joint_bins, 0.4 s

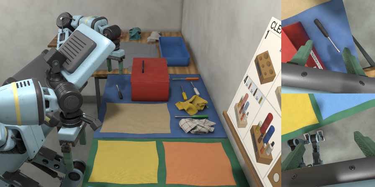R joints 47 135 18 122 -39 84 -145, 373 -320 167, 0 0 -100, 0 -100 0, 110. L joints 61 132 2 128 -43 83 -89, 345 367 148, 4 -1 -100, -89 46 -4, 67. Torso joints 184. Base. Camera 675 -975 769, -12 87 -48, 99 14 0

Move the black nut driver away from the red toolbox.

128 128 128 128 128 128 128 255 126 128 122 135 121 117 182 134 128 128 128 128
